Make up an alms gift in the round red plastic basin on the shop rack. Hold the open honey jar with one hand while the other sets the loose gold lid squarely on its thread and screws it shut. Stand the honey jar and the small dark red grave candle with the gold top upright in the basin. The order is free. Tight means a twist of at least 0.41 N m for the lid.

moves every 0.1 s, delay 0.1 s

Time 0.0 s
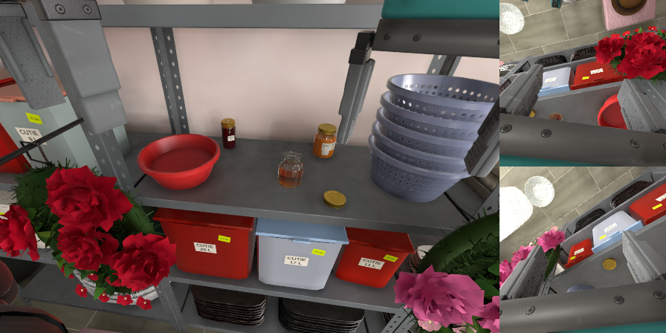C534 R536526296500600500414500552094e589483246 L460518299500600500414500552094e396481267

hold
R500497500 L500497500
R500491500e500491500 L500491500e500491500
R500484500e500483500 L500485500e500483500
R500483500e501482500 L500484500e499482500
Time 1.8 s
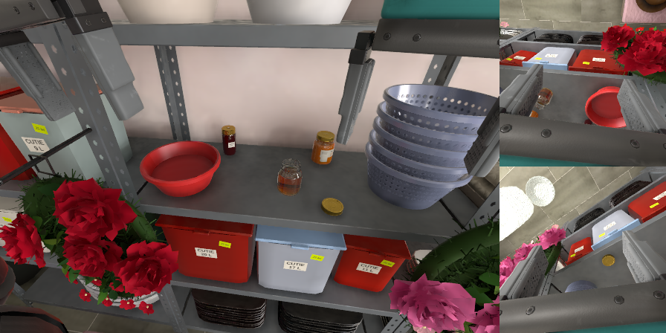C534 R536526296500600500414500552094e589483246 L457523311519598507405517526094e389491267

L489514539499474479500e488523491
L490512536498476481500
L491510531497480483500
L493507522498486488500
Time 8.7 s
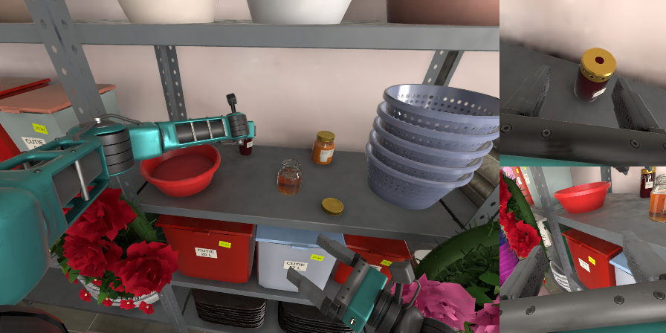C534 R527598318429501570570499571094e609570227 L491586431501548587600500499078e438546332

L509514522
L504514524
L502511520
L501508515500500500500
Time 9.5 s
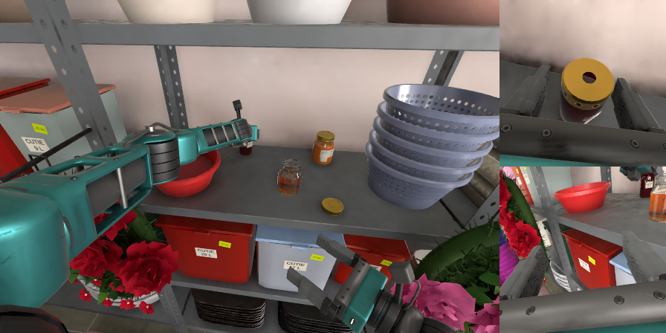C534 R527598318429501570570500571094e609570227 L495594444505547588600500494078e458550333

hold
L500500500500500500496
hold
hold
L500500500500500500496
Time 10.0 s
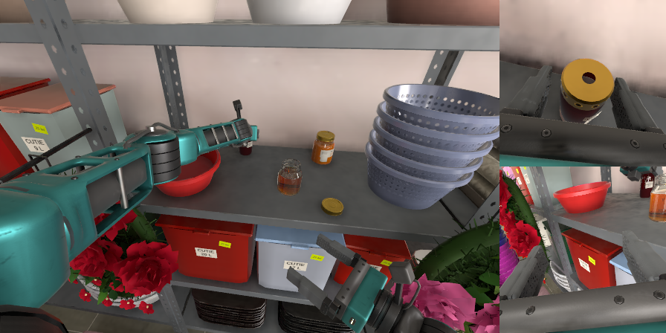C534 R527598318429501570570499571094e609570227 L495594444505547588600500494074e458550333

hold
L500500500500500500496
hold
L500500500500500500496
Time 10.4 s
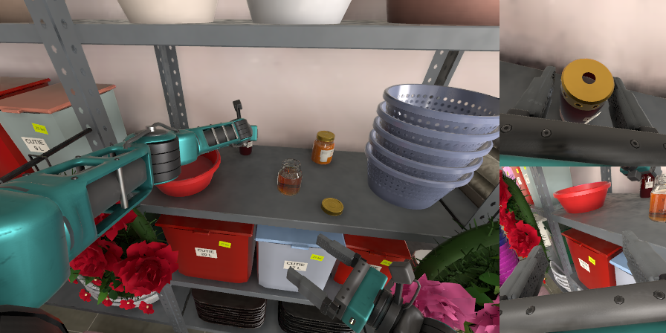C534 R527598318429501570570499571094e609570227 L495594444505547588600500494066e458550333

hold
L500500500500500500496
hold
L500500500500500500496
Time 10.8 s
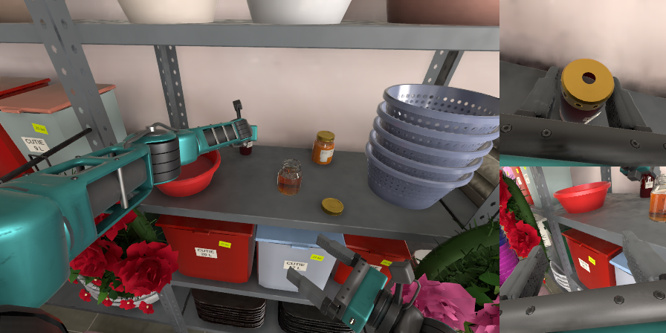C534 R527598318429501570570499571094e609570227 L495594444505547588600500494058e458550333

hold
L500501500500500500496
hold
L500501500500500500496
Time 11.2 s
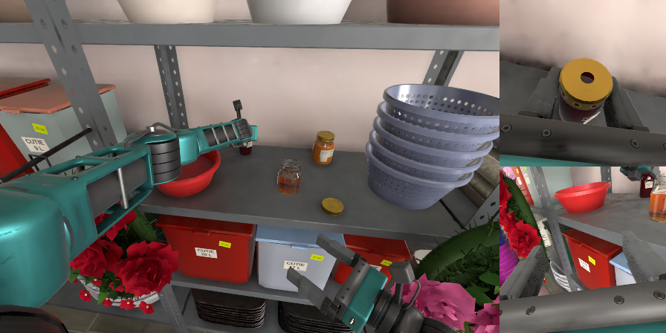C534 R527598318429501570570499571094e609570227 L495594444505547588600500494054e458550333

L500498500
L500493500
L499488500
L500487500
L501490500
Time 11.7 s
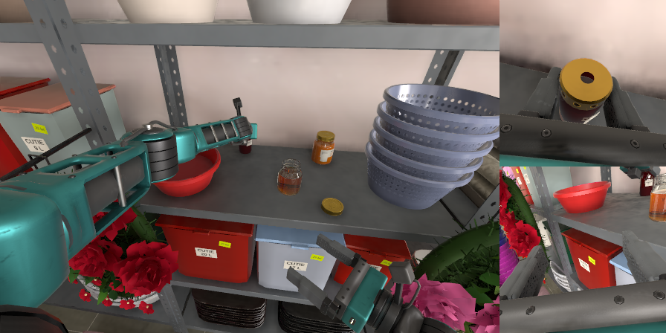C534 R527598318429501570570499571094e609570227 L495591444505547588600500494054e456549333

L500495500
hold
hold
hold
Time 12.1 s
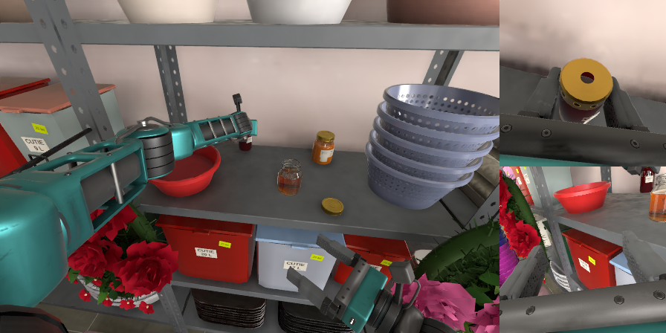C534 R527598318429501570570499571094e609570227 L495589444505547588600500494054e455548333

Le501495502
hold
Le501490502
hold
